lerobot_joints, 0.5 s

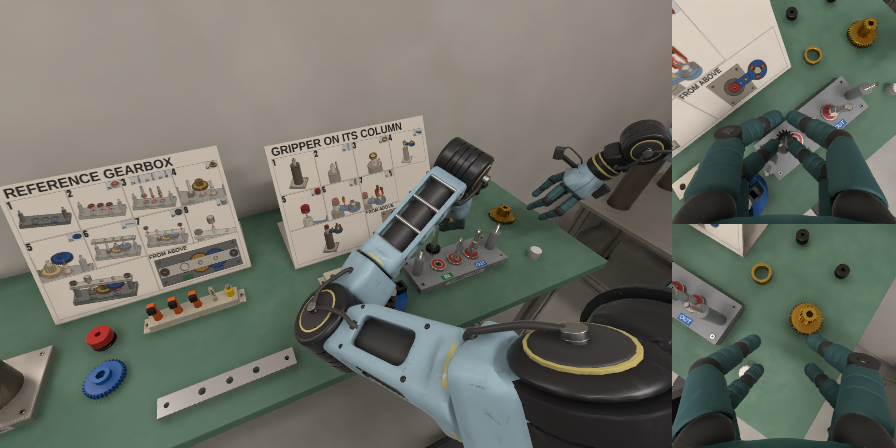R joints 53 88 -64 127 -102 53 -82, 448 -285 109, 41 26 -88, 54 -84 0, 46, tips 19 -32 131, 19 31 131, -19 31 131, -19 -31 131. L joints 49 25 -54 116 -135 94 -61, 470 9 145, 38 -29 -88, -63 -78 -2, 3, tips 19 10 131, 19 -9 131, -19 -12 132, -19 11 131. Torso joints 656. Base. Camera 71 406 588, 70 -27 -66, -38 -93 -3
{"right_j1.pos": 52.9, "right_j2.pos": 87.8, "right_j3.pos": -64.5, "right_j4.pos": 126.8, "right_j5.pos": -102.3, "right_j6.pos": 53.0, "right_j7.pos": -81.9, "right_grip.pos": 42, "right_thumb_x.pos": 18.6, "right_thumb_y.pos": -31.5, "right_thumb_z.pos": 130.8, "right_index_x.pos": 18.6, "right_index_y.pos": 31.2, "right_index_z.pos": 131.0, "right_middle_x.pos": -18.6, "right_middle_y.pos": 31.3, "right_middle_z.pos": 130.8, "right_ring_x.pos": -18.6, "right_ring_y.pos": -31.3, "right_ring_z.pos": 130.9, "left_j1.pos": 49.5, "left_j2.pos": 24.5, "left_j3.pos": -53.8, "left_j4.pos": 116.2, "left_j5.pos": -134.9, "left_j6.pos": 93.6, "left_j7.pos": -61.4, "left_grip.pos": 3, "left_thumb_x.pos": 18.6, "left_thumb_y.pos": 9.7, "left_thumb_z.pos": 130.8, "left_index_x.pos": 18.6, "left_index_y.pos": -9.5, "left_index_z.pos": 131.2, "left_middle_x.pos": -18.6, "left_middle_y.pos": -11.7, "left_middle_z.pos": 131.6, "left_ring_x.pos": -18.6, "left_ring_y.pos": 11.3, "left_ring_z.pos": 131.3, "t1.pos": 655.9, "forward.pos": 0.0, "left.pos": 0.0, "turn_left.pos": 0.0}

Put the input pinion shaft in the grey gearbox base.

{"right_j1.pos": 52.9, "right_j2.pos": 87.8, "right_j3.pos": -64.5, "right_j4.pos": 126.8, "right_j5.pos": -102.3, "right_j6.pos": 53.0, "right_j7.pos": -81.9, "right_grip.pos": 42, "right_thumb_x.pos": 18.6, "right_thumb_y.pos": -31.1, "right_thumb_z.pos": 130.9, "right_index_x.pos": 18.6, "right_index_y.pos": 31.4, "right_index_z.pos": 131.0, "right_middle_x.pos": -18.6, "right_middle_y.pos": 31.6, "right_middle_z.pos": 130.8, "right_ring_x.pos": -18.6, "right_ring_y.pos": -31.6, "right_ring_z.pos": 130.9, "left_j1.pos": 47.8, "left_j2.pos": 24.2, "left_j3.pos": -56.3, "left_j4.pos": 118.8, "left_j5.pos": -137.1, "left_j6.pos": 93.4, "left_j7.pos": -59.3, "left_grip.pos": 3, "left_thumb_x.pos": 18.6, "left_thumb_y.pos": 9.9, "left_thumb_z.pos": 130.9, "left_index_x.pos": 18.6, "left_index_y.pos": -10.1, "left_index_z.pos": 130.7, "left_middle_x.pos": -18.6, "left_middle_y.pos": 3.3, "left_middle_z.pos": 125.6, "left_ring_x.pos": -18.6, "left_ring_y.pos": -2.8, "left_ring_z.pos": 125.2, "t1.pos": 655.9, "forward.pos": 0.2, "left.pos": 0.2, "turn_left.pos": 0.0}
